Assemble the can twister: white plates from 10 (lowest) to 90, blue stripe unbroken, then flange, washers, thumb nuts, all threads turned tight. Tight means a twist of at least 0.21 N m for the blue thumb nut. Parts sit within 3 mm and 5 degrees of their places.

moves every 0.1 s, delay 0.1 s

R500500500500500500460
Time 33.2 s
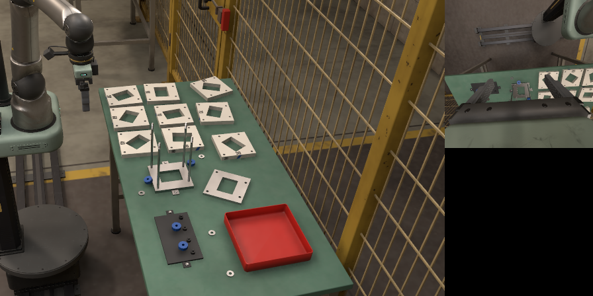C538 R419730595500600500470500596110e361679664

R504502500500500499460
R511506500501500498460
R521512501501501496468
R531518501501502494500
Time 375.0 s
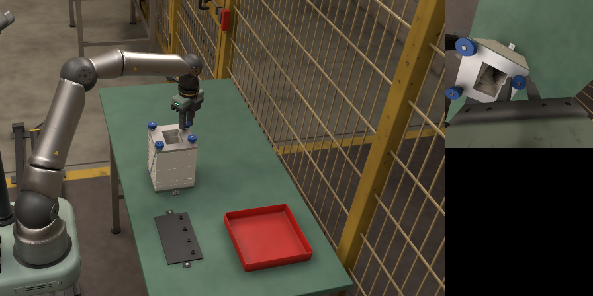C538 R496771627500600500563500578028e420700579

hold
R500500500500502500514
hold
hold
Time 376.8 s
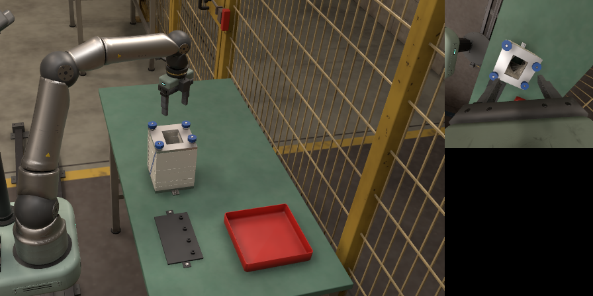C538 R484745614500600500565500576080e409687561

R496497496
hold
hold
hold
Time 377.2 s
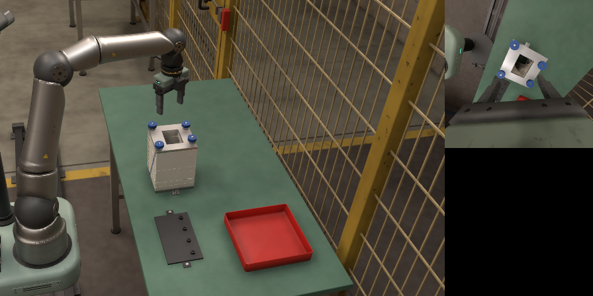C538 R482744612500600500565500576080e409686560

hold
hold
hold
hold
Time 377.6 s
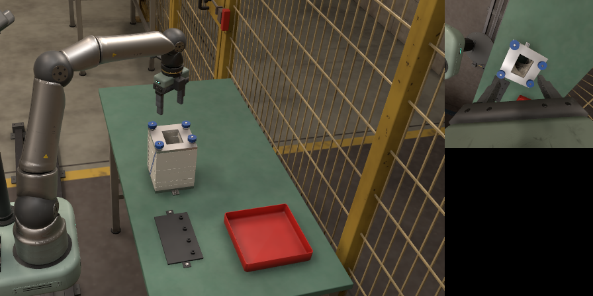C538 R482744612500600500565500576080e409686560

hold
hold
hold
hold
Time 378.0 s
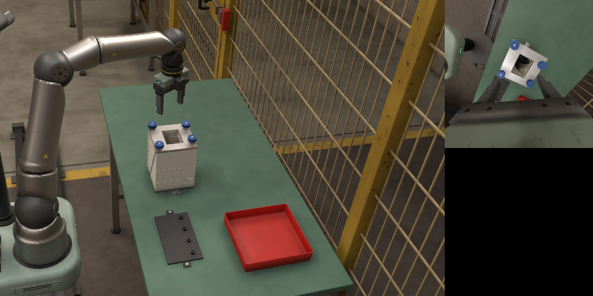C538 R482744612500600500565500576080e409686560

done
